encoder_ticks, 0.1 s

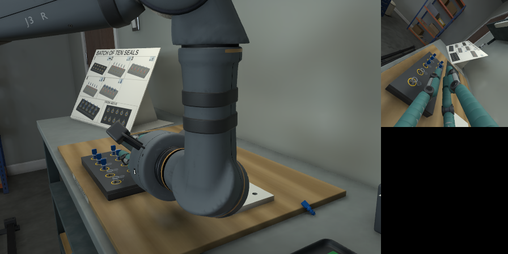R joints 57 -27 69 112 30 99 -121, 416 8 79, 0 99 -12, 0 12 99, 18. Torso joints 762. Base. Camera 223 -592 278, 47 85 -25, 87 -49 -4
2697,1736,2835,3322,2393,3174,669,18,762,0,0,2048

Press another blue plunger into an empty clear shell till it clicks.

2695,1729,2763,3370,2410,3146,704,44,763,0,0,2048
